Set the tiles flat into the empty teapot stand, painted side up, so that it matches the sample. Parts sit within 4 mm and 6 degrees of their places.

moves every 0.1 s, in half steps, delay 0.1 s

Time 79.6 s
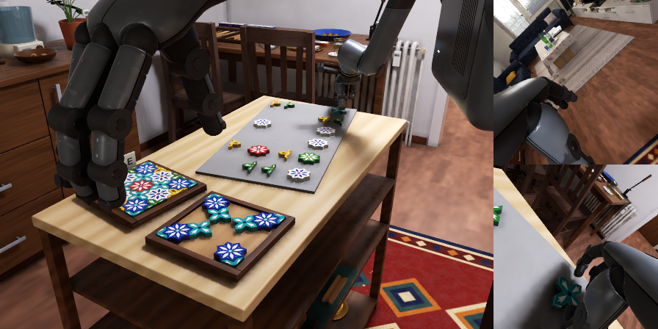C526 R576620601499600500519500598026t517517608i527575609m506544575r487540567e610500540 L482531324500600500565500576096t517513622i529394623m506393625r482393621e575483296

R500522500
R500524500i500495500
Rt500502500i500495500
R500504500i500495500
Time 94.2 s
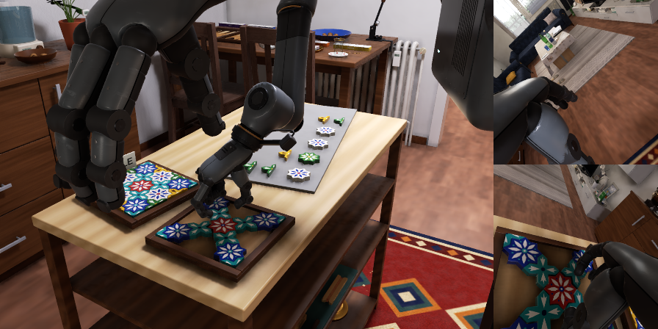C526 R488614438500600498407499464034t517512611i527581613m506544566r487541559e538510515 L482531323500600500565500576096t517513622i529394623m506393625r482393621e575482296

R521502610500532500500t500499502m500500506r500499506e559486563
R525502622500536500500r500499505
R525502626500538500500m500499504e586500569
R525502628502538500500r500500502e585492559
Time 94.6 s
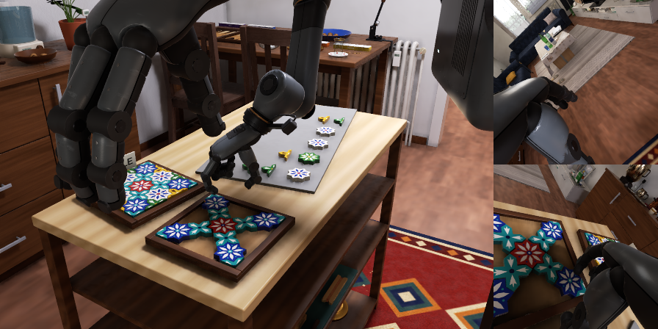C526 R492613462499600498401499488037t517510614i527583615m506544573r487540565e553510529 L482531324500600500565500576096t517513622i529394623m506393625r482393621e575483296

R526504630502538498500m500500501
R523504626500538498500
R523502626500540500500
R523502628502540500500
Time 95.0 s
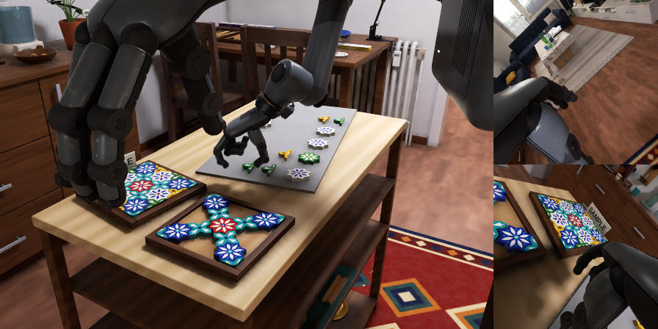C526 R496613486499600498401499513036t517510614i527583615m506544575r487540567e566508536 L482531324500600500565500576096t517513622i529394623m506393625r482393621e575483296

R524504630502538500500
R523502628502538500500
R525502628502538500500
R525502628502538500500
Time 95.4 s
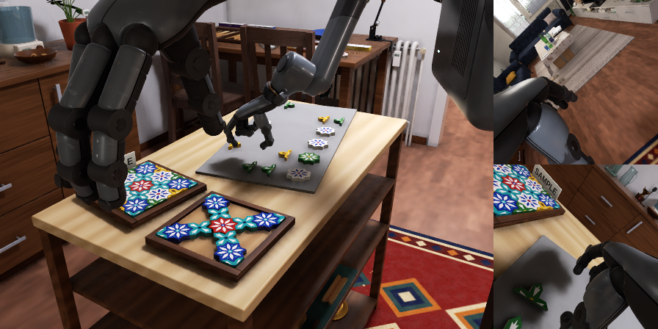C526 R501613514499600499409499541036t517510614i527583615m506544575r487540567e581506541 L482531324500600500565500576096t517513622i529394623m506393625r482393621e575483296

R523502628500540500500
R524502630500540500500
R523504628502538500500e518484500
R523506626502538500500
